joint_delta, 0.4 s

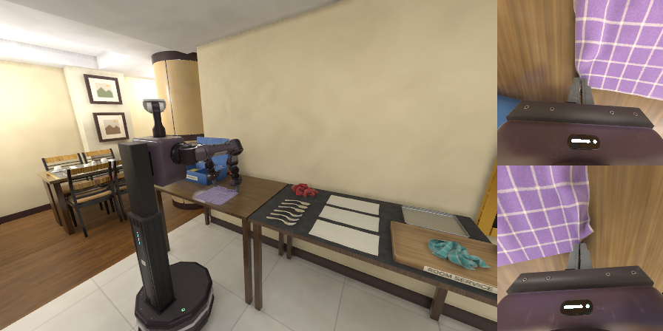R joints 93 22 -126 75 -48 2 56, 598 -148 26, 21 3 -98, 98 0 21, 1. L joints 94 17 -127 73 -48 4 60, 599 114 27, 21 -4 -98, -98 0 -21, 3. Torso joints 749. Base. Camera -591 -1064 656, 80 54 -26, 55 -83 -3

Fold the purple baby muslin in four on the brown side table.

R500500500500500499500499 L497496500492500502498503 B500500500
